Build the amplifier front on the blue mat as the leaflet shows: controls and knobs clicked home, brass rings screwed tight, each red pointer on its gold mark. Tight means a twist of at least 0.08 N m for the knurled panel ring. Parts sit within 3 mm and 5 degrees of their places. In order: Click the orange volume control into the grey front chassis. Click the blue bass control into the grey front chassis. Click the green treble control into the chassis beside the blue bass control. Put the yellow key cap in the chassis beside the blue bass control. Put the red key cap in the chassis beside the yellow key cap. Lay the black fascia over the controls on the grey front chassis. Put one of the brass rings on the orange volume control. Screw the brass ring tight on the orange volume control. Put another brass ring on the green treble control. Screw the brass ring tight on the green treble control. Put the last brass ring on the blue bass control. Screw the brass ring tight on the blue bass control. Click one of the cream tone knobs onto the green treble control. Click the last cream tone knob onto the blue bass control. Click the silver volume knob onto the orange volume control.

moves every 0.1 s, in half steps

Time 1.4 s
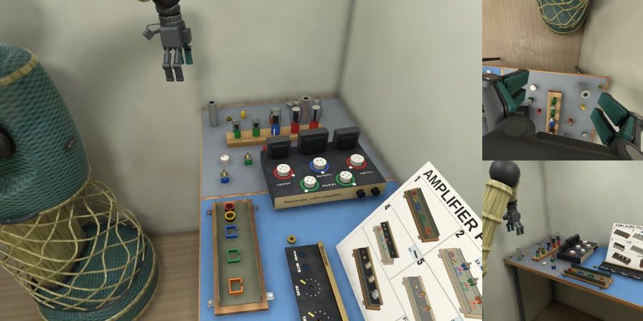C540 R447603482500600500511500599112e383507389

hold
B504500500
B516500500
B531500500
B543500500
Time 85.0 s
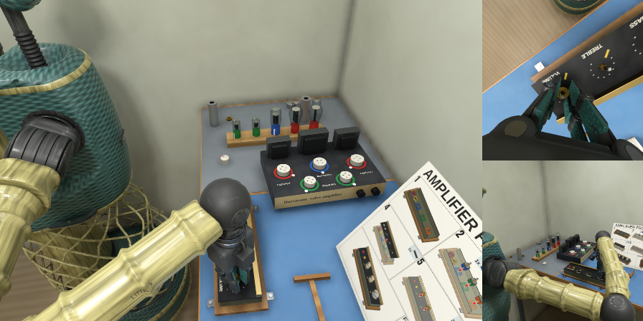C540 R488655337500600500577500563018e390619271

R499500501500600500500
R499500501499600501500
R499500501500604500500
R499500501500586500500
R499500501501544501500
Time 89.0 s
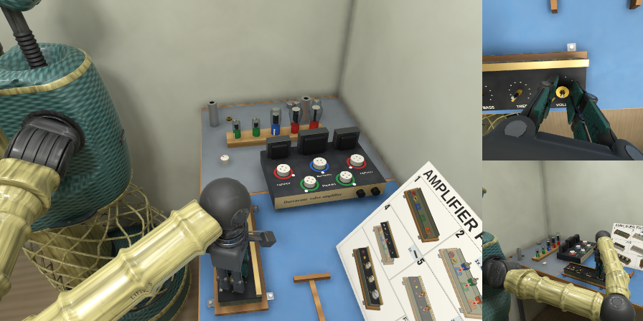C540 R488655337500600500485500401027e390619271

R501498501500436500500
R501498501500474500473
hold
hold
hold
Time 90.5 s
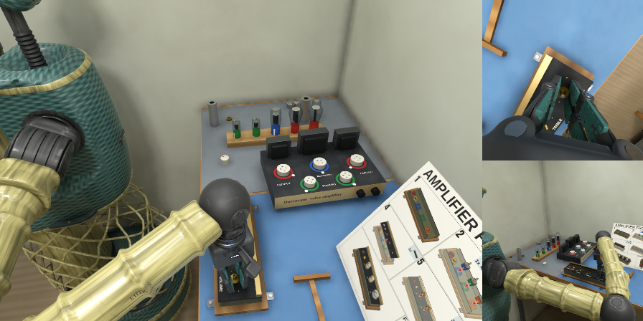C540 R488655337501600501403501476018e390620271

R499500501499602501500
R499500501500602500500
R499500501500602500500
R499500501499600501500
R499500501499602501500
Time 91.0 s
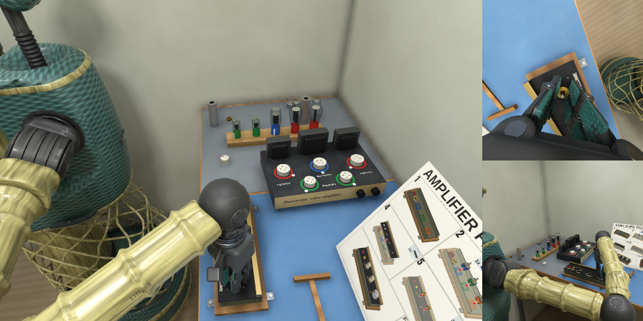C540 R488655337501600500426500567018e390619271

R499500501500602500500
R500500500500602500500
R500500500499600501500
R499500501499602501500
R499500501500602500500
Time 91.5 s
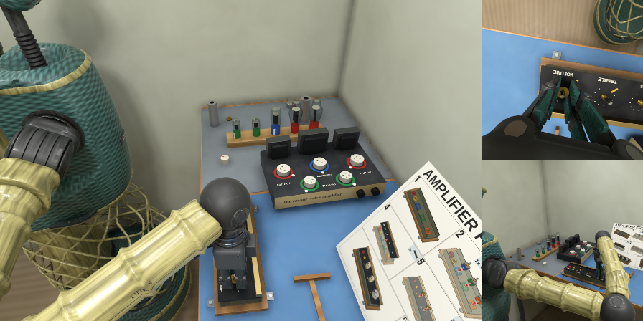C540 R488655337500600500514500599018e390619271

R499500501500600500500
R499500501499600501500
R499500501499602501500
R499500501500602500500
R499500501500602500500
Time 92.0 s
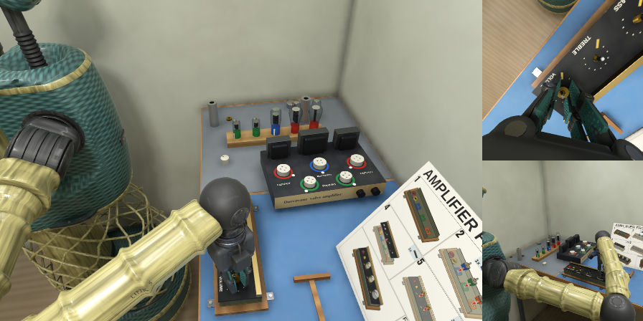C540 R488655337500600500590500544018e390619271

R499500501501602501500
R499500501501602501500
R499500501500578500500
R499500501500538500500
hold
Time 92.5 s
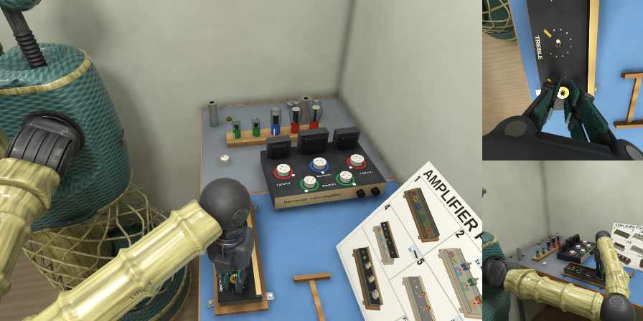C540 R488655337500600500596500471018e390619271

hold
R499500501500500503510
R499500501500500503509
R500500500500500500500
hold
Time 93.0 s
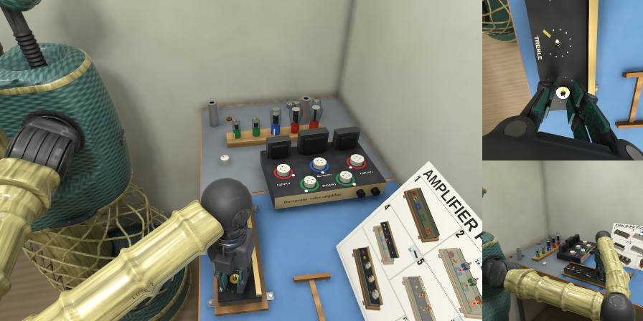C540 R488655337499600500596501471027e390619271

R499498501500492500500
R499498501500456500500
R500498503500418500500
R501500501500402500500
R500500500500400500500
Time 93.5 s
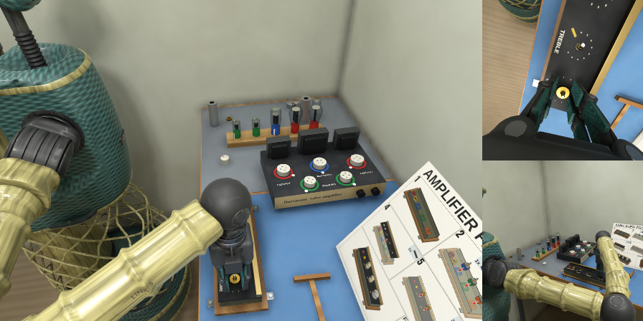C540 R488655337500600500599500513027e390619271

R499500501500398500500
R499498501500398500500
R499498501500400500500
R500498500500400500500
R501500501500398500500
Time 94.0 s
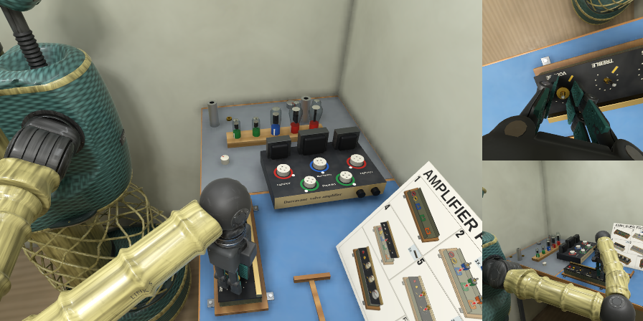C540 R488655337500600500537500593027e390619271

R500500503500398500500
R499498501500398500500
R499498501500400500500
R500500500500398500500
R501500501500398500500
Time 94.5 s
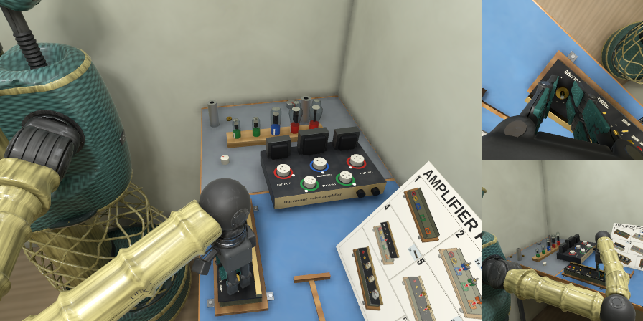C540 R488655337500600500444500583027e390619271

R500498503500398500500
R499498501500400500500
R499498501500400500500
R500500500500398500500
R500500500500398500500
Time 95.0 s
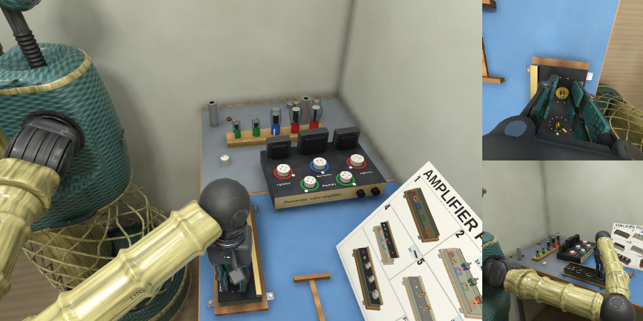C540 R488655337500600500400500509027e390619271

R499498501500400500500
R500498503500400500500
R500498503500400500500
R499500501500398500500
R499500501500398500500
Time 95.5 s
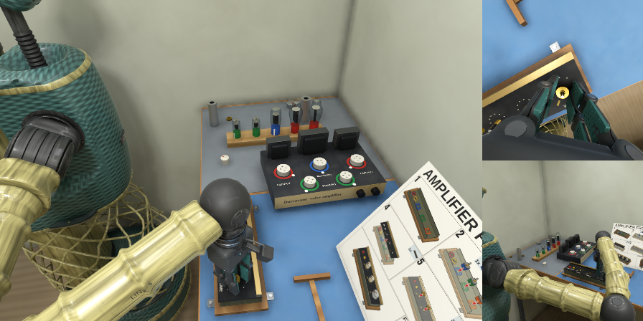C540 R488655337500600500444500417027e390619271

R500498500500400500500
R501498501500400500500
R499500501500424500500
R499500501500464500473
hold
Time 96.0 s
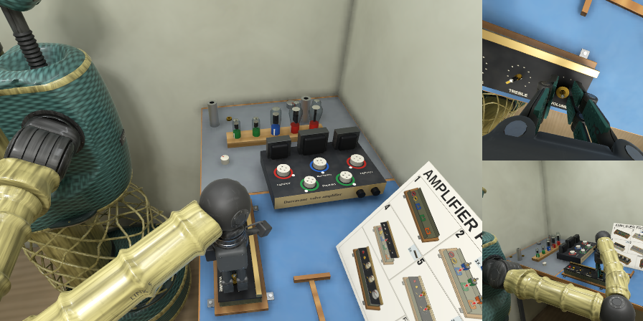C540 R488655337500600500514500401027e390619271

hold
R500498500500500500500
hold
R500498500500528500500
R500498500500570500500
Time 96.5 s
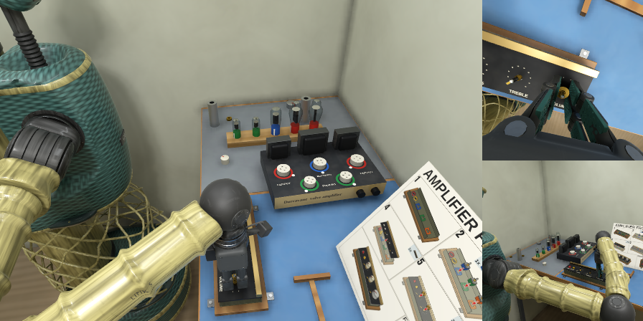C540 R488655337500600500512500401018e390619271

R500498500500594500500
R500498500500602500500
R500498500500604500500
R500498500500604500500
R500498500500602500500
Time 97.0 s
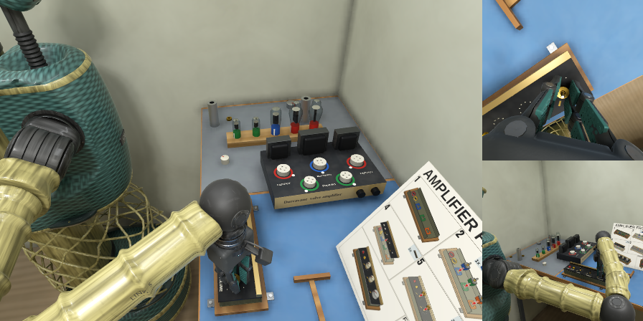C540 R488655337500600501430500429018e390619271

R500498500500602500500
R500498500500604500500
R500498500499604501500
R500498500499604501500
R499498499499602499500
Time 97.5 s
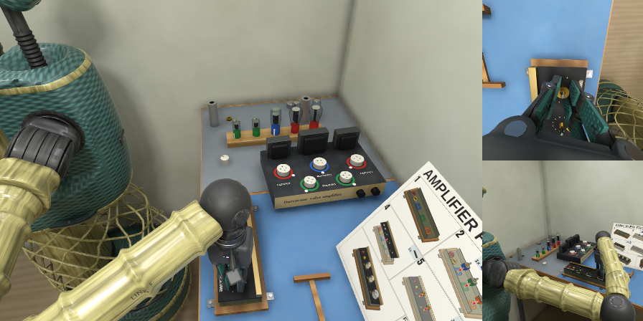C540 R488656338500600500402500518018e390619271

R499498499500604500500
R499498499499604501500
R499498501499604501500
R499498501499604501500
R497500500499604501500
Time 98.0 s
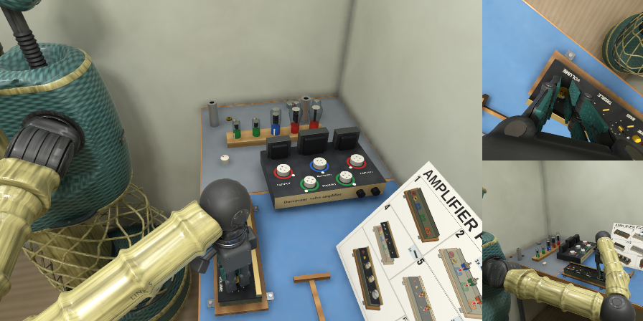C540 R489656337500600500469500595018e390619271

R497500500499602501500
R497500500500602500500
R497500500500602500500
R499500501499602501500
R499500501499602501500
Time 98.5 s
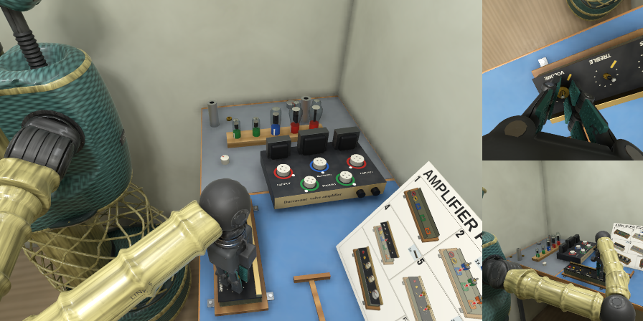C540 R488656337500600500562500579018e390619271

R499500501500602500500
R499500501500602500500
R499500501501602501500
R499500501501600501500
R499500501500588500500
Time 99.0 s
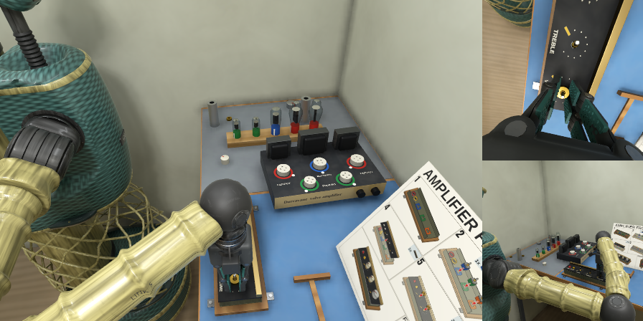C540 R488656337500600500600500503018e390619271

R499500501500550500500
R499500501500516500500
hold
hold
R499500501499500501510
